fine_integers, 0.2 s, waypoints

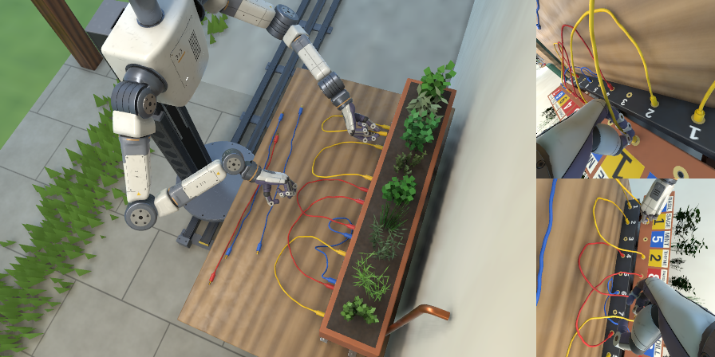R 503 -273 140, 49 -56 -67, 75 66 0, 16, tips 17 25 106, 17 69 108, 7 44 74, -10 40 66, -21 39 59. L 724 69 137, 99 3 -16, 7 84 54, 0, tips 13 -43 123, 22 -48 124, 7 -60 126, -10 -41 57, -21 -41 51. Base. Camera 746 -736 1422, -23 37 -90, 94 32 -10
50301,-27322,14050,9673,21333,-4294,1639,1737,2477,10647,1714,6858,10773,657,4374,7413,-980,4005,6608,-2103,3924,5927,72384,6949,13665,4817,16887,4489,0,1322,-4328,12341,2218,-4776,12427,694,-6012,12618,-984,-4114,5692,-2136,-4086,5137,0,0,0

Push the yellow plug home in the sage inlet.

50503,-27315,13926,9671,21356,-4309,1669,1731,2472,10647,1712,6854,10777,658,4378,7393,-985,4056,6560,-2167,3902,5941,73322,7415,13670,4743,16885,4566,22,1799,-6323,11450,2072,-4086,12130,584,-4596,12007,-1039,-4158,5649,-2104,-4116,5101,-1,-4,-2
